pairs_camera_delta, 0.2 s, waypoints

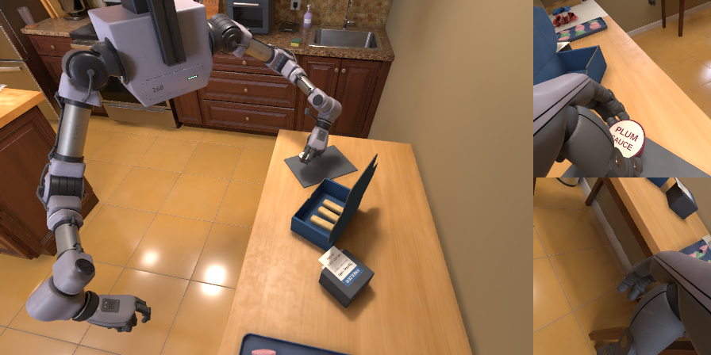R -384 395 753, -7 79 60, 95 -14 29, 70, tips 15 4 124, 24 89 125, 5 89 125, -11 40 66, -27 38 59. L 163 -93 1173, -33 62 71, 17 -70 69, 44, tips 15 -17 124, 23 -76 125, 5 -75 125, -12 -42 56, -28 -39 51. Base. Camera 858, 0 -71 -71

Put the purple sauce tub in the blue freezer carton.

R: position x=+48 y=-24 z=-16 rotation rx=+1.1 ry=+5.7 rz=-1.5 thumb thumb_x=+0 thumb_y=+0 thumb_z=+0 index index_x=+0 index_y=+0 index_z=+0 middle middle_x=+0 middle_y=+0 middle_z=+0 ring ring_x=+0 ring_y=+0 ring_z=+0 little little_x=+0 little_y=+0 little_z=-1 | L: position x=-2 y=+11 z=-47 rotation rx=-0.5 ry=-6.2 rz=-6.0 grip=-15 thumb thumb_x=+1 thumb_y=-12 thumb_z=-2 index index_x=-1 index_y=+6 index_z=-1 middle middle_x=+0 middle_y=+6 middle_z=-1 ring ring_x=+0 ring_y=+1 ring_z=+0 little little_x=+0 little_y=+0 little_z=+1 | base forward=+0 left=+0 turn_left=+0.0
